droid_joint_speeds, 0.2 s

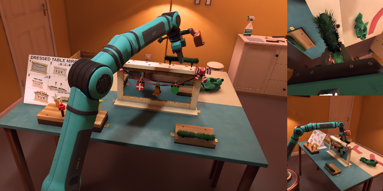R joints 23 19 63 -15 78 68, 825 -384 338, 20 -36 -91, 98 4 20, 36. Base. Camera -316 -377 739, 85 14 -50, 19 -98 5

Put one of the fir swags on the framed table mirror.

[0.00, -0.01, 0.06, 0.00, -0.04, 0.01, 0.76, 0.000, 0.000, 0.00]
